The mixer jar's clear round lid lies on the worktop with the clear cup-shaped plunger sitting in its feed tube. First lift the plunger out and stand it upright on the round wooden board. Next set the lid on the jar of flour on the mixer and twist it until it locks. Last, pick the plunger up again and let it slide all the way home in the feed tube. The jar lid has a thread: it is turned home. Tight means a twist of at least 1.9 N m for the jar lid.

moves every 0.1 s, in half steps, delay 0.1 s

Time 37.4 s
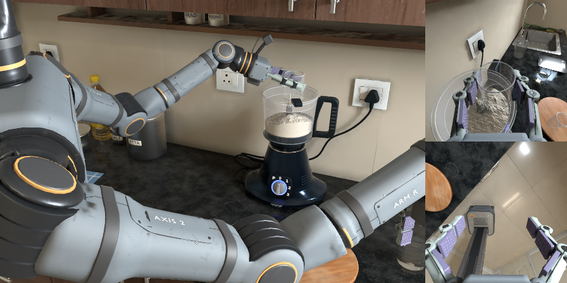C526 R584627387500600500533500406106e511598362 L554600544593537499499500400056e438604499

hold
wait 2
L498498499500500500517
hold
hold
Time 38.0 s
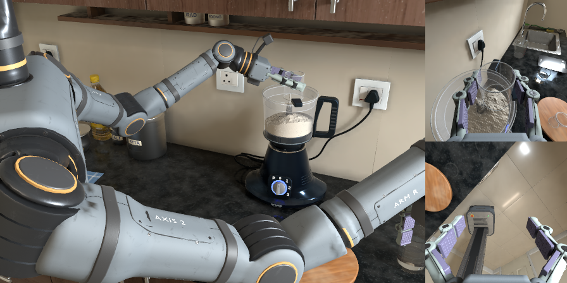C526 R584627387500600500533500406106e511598362 L554600544593537499499500400058e438604500

hold
hold
hold
hold
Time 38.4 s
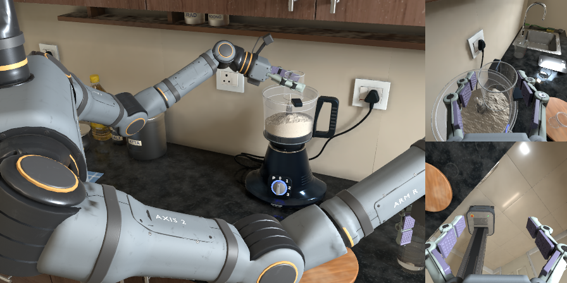C526 R584627387500600500533500406106e511598362 L555600544593537499499500400073e438604500

L497498496500494500500
L498498499501486498500
L498498499502476496500
L498498499501464494500
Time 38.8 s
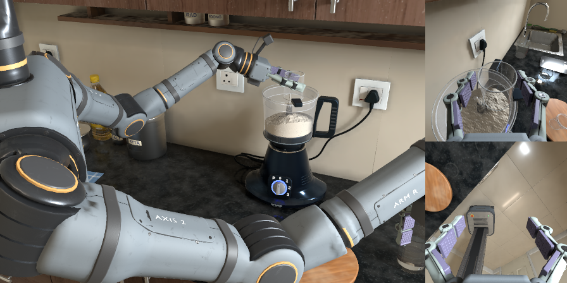C526 R584627387500600500533500406106e511598362 L555601545593537504505500400073e437605499

L496496498503456490500
L496498498502450487500
L495498497504450488500
L495498497504448488500
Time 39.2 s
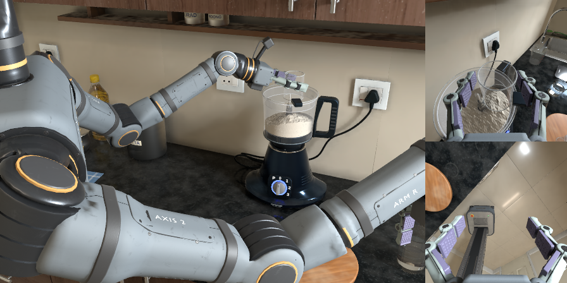C526 R584627387500600500533500406106e511598362 L554601545591532528529500404073e434611495

L494500499505448489500
L496500500505448489500
L494500499507448490500
L494500499508448488500
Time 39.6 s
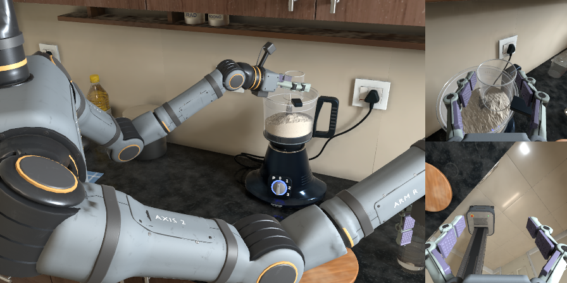C526 R584627387500600500533500406106e511598362 L554602545581526552554500416073e438618486

L494502499510446489500
L495504497510446489500
L495504497509446491500
L496504495511448492500
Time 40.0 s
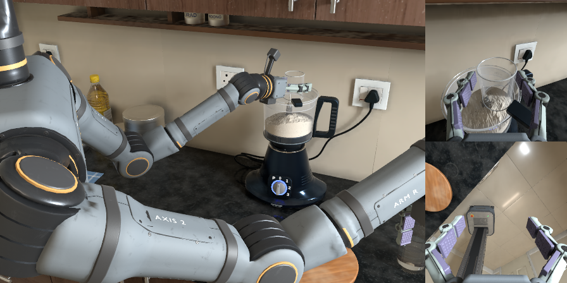C526 R584627387500600500533500406106e511598362 L553602545564519574576500435073e446621475

L495506497513448493500
L495506497515448492500
L495506497517448493500
L496506495520450492500
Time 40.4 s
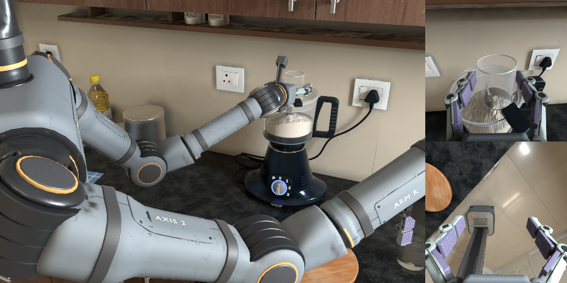C526 R584627387500600500533500406106e511598362 L553604546541511590591500458073e456620465

L496508495524456492500
L496510495531462491500
L496510495533472492500
L497510496530484493500
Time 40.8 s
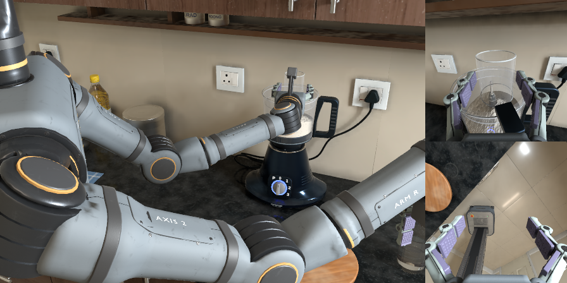C526 R584627387500600500533500406106e511598362 L553606545520496598598500480073e464614462

L497506496522494496500
hold
hold
L496498500503500499460
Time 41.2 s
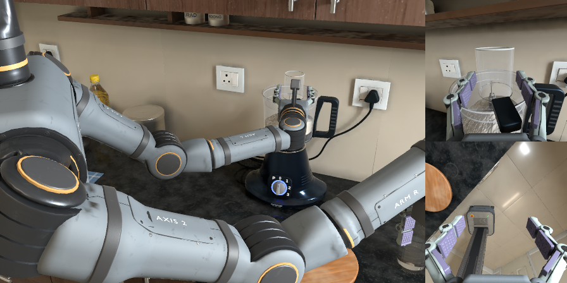C526 R584627387500600500533500406106e511598361 L553607545517486598598500483073e466612461

L496498500500500500460
L496498500500500500460
hold
L496498498500500500460
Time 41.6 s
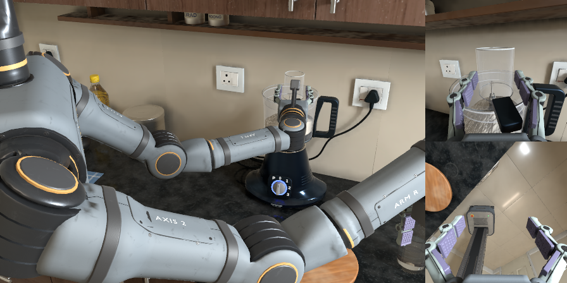C526 R584627387500600500533500406106e511598361 L553607545517486598598500483057e466612462

L496496498500500500460
L496496498500500500490
L496496498500500500490
L496496498500500500490
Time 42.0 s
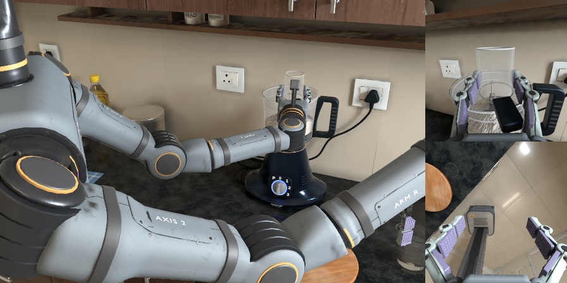C526 R584627387500600500533500406106e511598361 L553607545517486597598500482055e465612461

hold
hold
hold
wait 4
L496494500
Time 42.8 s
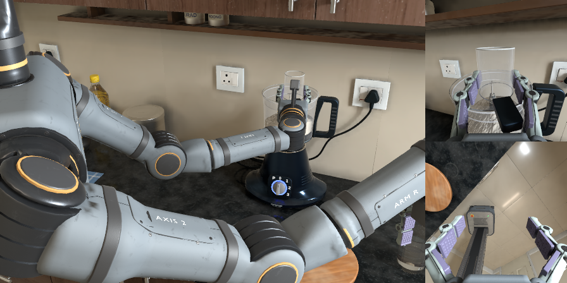C526 R584627387500600500533500406106e511598362 L553607545517486597598500482055e465612461

hold
hold
hold
hold
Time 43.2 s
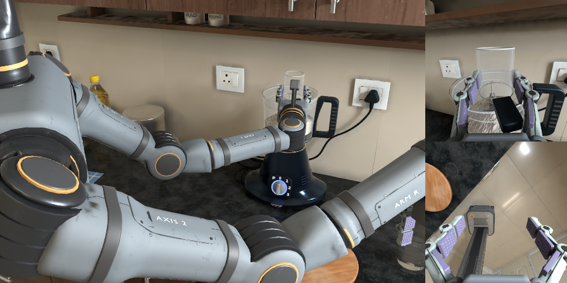C526 R584627387500600500533500406106e511598361 L553607545517486597598500482055e465613461

hold
hold
hold
hold
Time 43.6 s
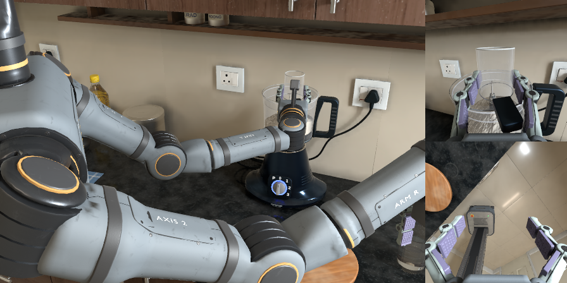C526 R584627387500600500533500406106e511598361 L553607545517486597598500482055e465613461

hold
hold
hold
hold
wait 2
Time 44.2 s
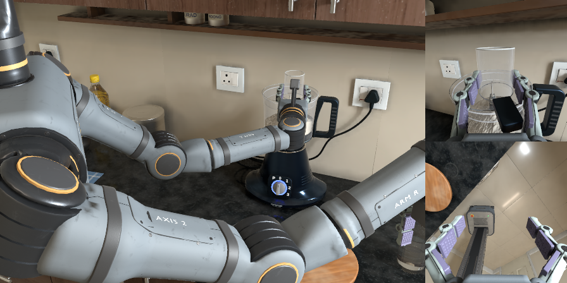C526 R584627387500600500533500406106e511598361 L553607545517486598598500482055e465613462

hold
hold
L494506499500508500500
L493516501500516500500
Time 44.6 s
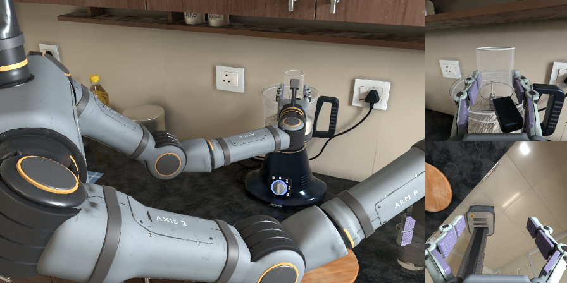C526 R584627387500600500533500406106e511598362 L553607545518486597598500482055e465613462

L492524503500526500500
L491530504500532500500
L491532504500538500500
L490532506500540500500
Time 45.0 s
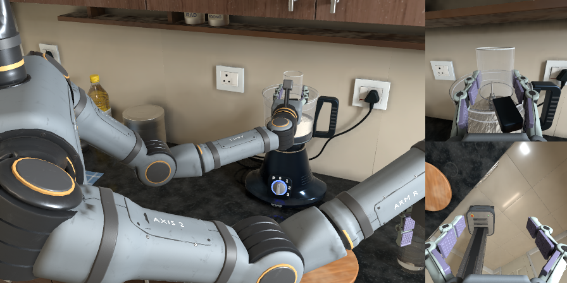C526 R583626386500600500533500406106e511598361 L551607545532486594595500468055e458619463

L490532506500542500500
L489532508500542500500
L489532508500540500500
L489532508500538500500
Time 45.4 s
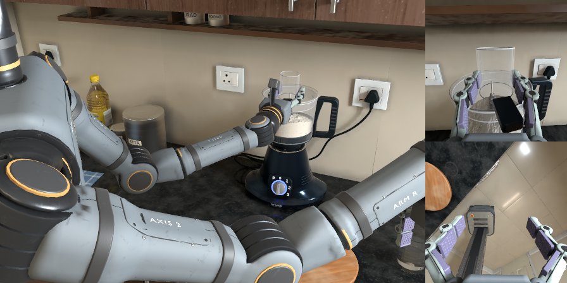C526 R583626386500600500533500406106e512597362 L549607545550486585586500449055e447625467

L491532509500534500500
L493532510500530500500
L494532508500528500500
L496532507500526500500
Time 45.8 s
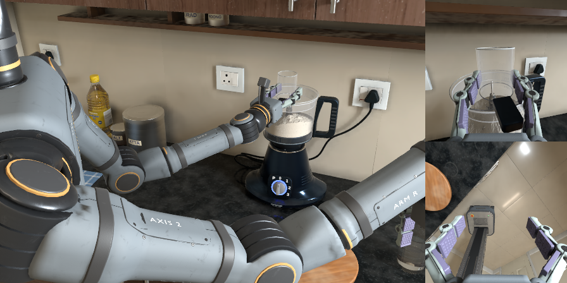C526 R583626386500600500533500406106e512597362 L548607546561485578579500438055e440626471

L499532506500524500500
L499532506500522500500
L502532505
L502532505497516501500
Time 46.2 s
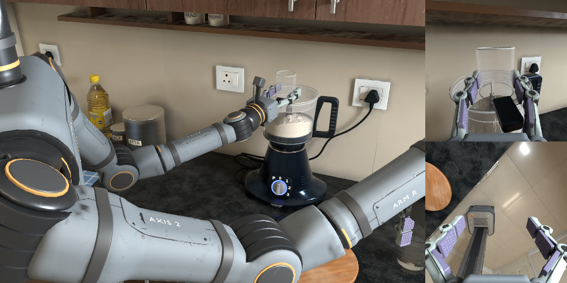C526 R583626386500600500533500406106e512597362 L547607546566485574574500433055e437627473

hold
L503532504497514501500
L504532505497514501500
hold
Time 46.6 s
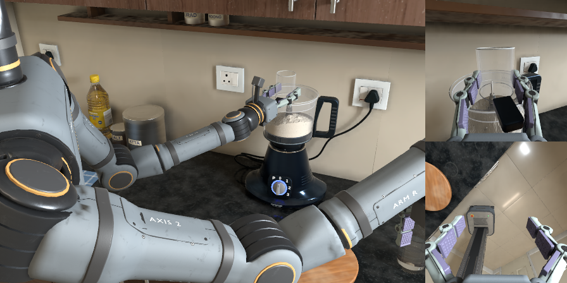C526 R583626386500600500533500406106e512597362 L547607546567485573574500433055e436627473

L504532505497514501500
hold
hold
hold
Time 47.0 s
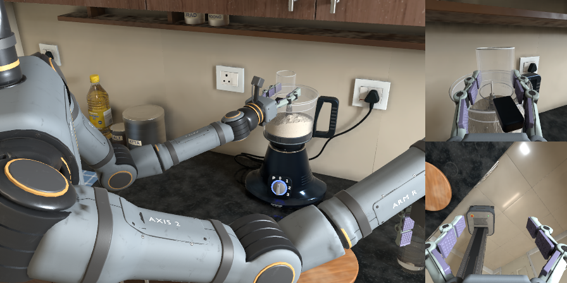C526 R583626386500600500533500406106e512597362 L547607546567485573573500432055e436627474

hold
hold
hold
hold
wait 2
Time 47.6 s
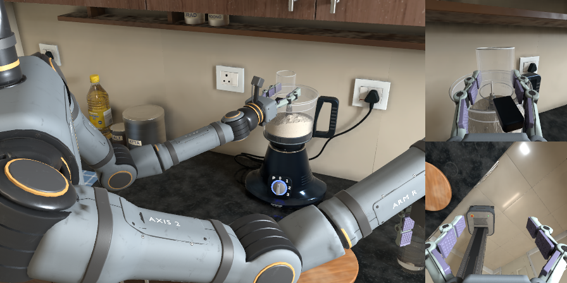C526 R583626386500600500533500406106e512597362 L547607546567485572573500432055e436627474

hold
hold
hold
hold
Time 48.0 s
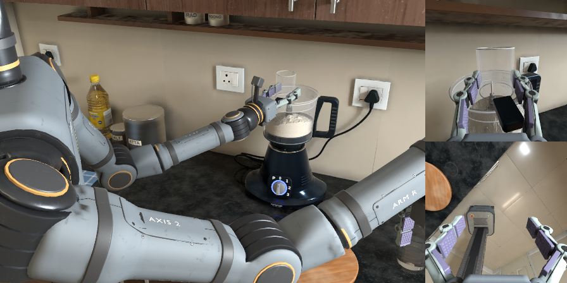C526 R583626386500600500533500406106e512597362 L547607546567485572573500432055e436627474

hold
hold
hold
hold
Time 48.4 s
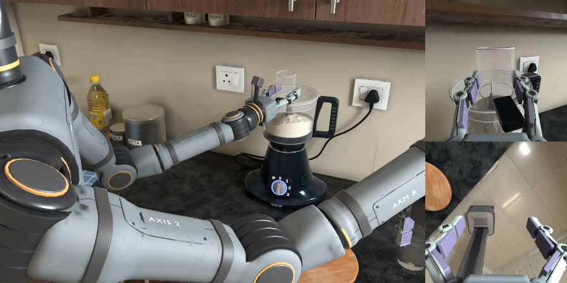C526 R583626386500600500533500406106e512597362 L547607546567485572573500432055e436627474

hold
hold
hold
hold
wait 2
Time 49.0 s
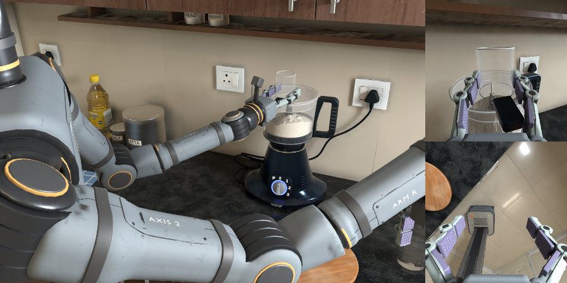C526 R583626386500600500533500406106e512597362 L547607546567485572573500432055e436627474

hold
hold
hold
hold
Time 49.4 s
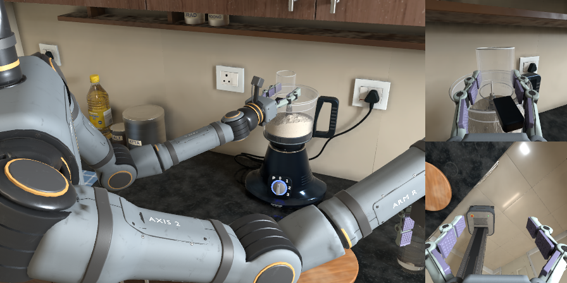C526 R583626386500600500533500406106e512597362 L547607546567485572573500432055e436627474

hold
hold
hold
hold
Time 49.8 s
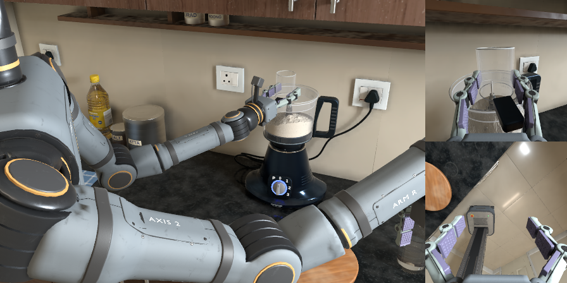C526 R583626386500600500533500406106e512597362 L547607546567485572573500432055e436627474

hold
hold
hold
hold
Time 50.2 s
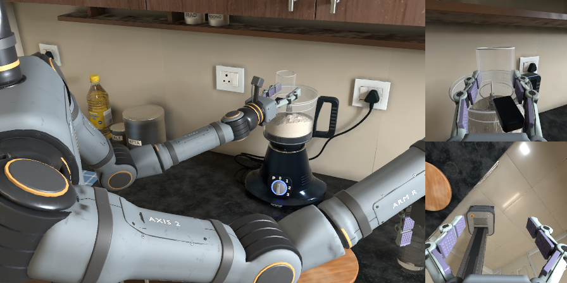C526 R583626386500600500533500406106e512597362 L547607546567485572573500432055e436627474

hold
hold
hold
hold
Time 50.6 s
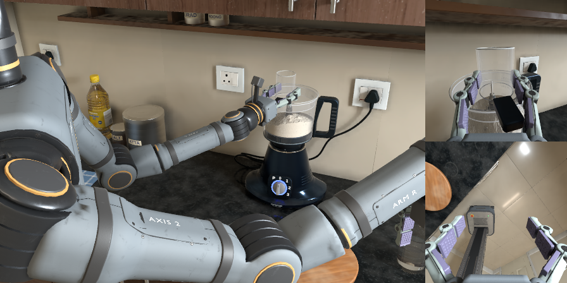C526 R583626386500600500533500406106e512597362 L547607546567485572573500432055e436627474

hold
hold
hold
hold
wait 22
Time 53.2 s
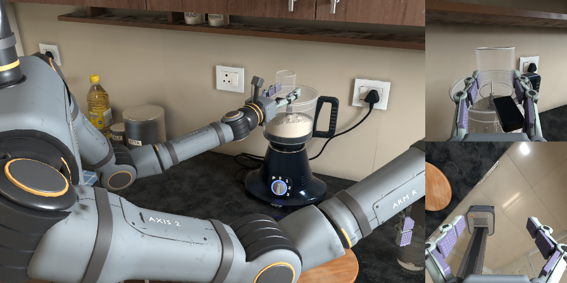C526 R583626386500600500533500406106e512597362 L547607546568485572573500432055e436627474

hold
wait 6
L502532505497516501500
L502532505497522501500
L501532507497524501500
